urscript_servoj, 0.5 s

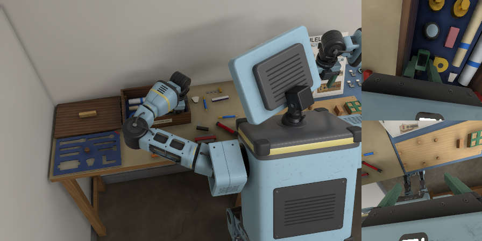R joints -3 136 82 119 -41 98 -104, 322 -174 272, 0 0 -100, 0 -100 0, 110. L joints 132 65 -97 111 -90 98 -43, 471 371 30, -3 15 -99, 100 2 -3, 27. Torso joints 333. Base. Camera -473 448 1183, 62 -7 -79, -14 -99 -3
servoj([-0.0496, 2.3759, 1.4295, 2.0793, -0.7112, 1.7043, -1.8173]) # right
rq_move(0) # right
servoj([2.3066, 1.1325, -1.6954, 1.9420, -1.5710, 1.7023, -0.7577]) # left
rq_move(192) # left
set_torso([0.333])
set_base([0.000, 0.000, 0.0000])

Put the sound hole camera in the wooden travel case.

servoj([-0.0487, 2.3757, 1.4302, 2.0794, -0.7104, 1.7047, -1.8170]) # right
servoj([2.3056, 1.1348, -1.6931, 1.9392, -1.5638, 1.7008, -0.7620]) # left
rq_move(169) # left
set_base([0.000, 0.000, 0.0003])
